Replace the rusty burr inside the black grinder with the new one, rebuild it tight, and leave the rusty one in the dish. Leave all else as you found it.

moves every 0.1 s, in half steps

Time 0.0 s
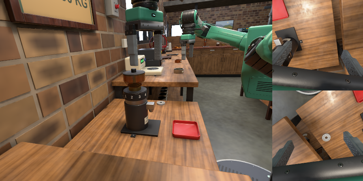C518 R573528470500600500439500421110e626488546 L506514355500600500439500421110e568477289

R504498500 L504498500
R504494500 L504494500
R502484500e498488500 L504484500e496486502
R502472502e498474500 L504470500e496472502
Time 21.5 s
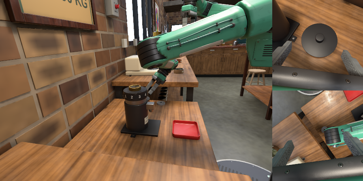C518 R573493470500600500439500421110e626453546 L511571464436576487494512599110e513509388

L494410456484530464500
L489414444486532464500
L481424432488532466500
L475434426490532466500
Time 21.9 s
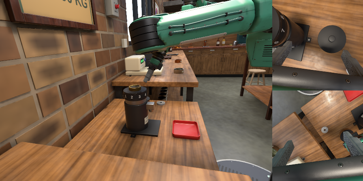C518 R573493470500600500439500421110e626453545 L509553452456589491522520595110e508494369

L469448420492534466500
L465458416494534466500
L463468412496536468500
L461478412498536468500
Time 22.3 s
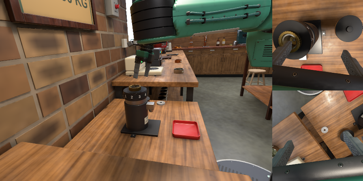C518 R573493470500600500439500421110e626453545 L501543434479598496551514585110e511488344

L465496420500532470500
L469510432502528476500
L480518456502522484500
L494520480500514490500
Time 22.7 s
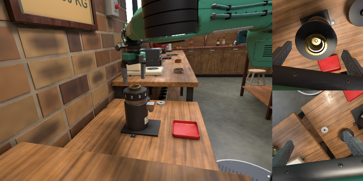C518 R573493470501600500439500421110e626453546 L494545419497600500570502572110e517488329

L502512494
L502502500500502500500
L502498500500500500500
hold
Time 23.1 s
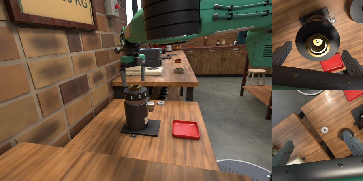C518 R573493470501600500439500421110e626453546 L494547418500600500572500570110e517489329

L502498500500500500462
L504506502
L506514502
L504522500
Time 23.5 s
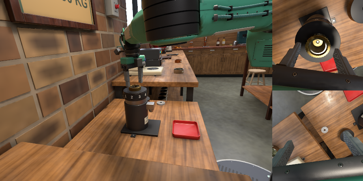C518 R573493470501600500439500421110e626453546 L494549418500600500572500570072e517489329

L504526500e498502504
L504520500
L502510500
L502504500
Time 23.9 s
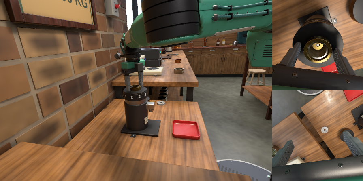C518 R573493470501600500439500421110e626453546 L494553418500600500572500570072e517490329

L504500500
hold
hold
L502498500500500500460
